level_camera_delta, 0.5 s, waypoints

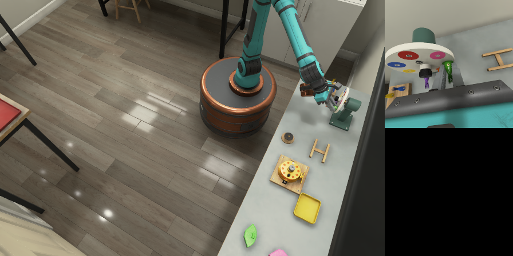R 647 1027 739, 62 70 -36, -50 0 -87, 15. Base. Camera 1952, -3 85 52, 100 3 0

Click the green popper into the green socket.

R500501501499500498515 B501500501
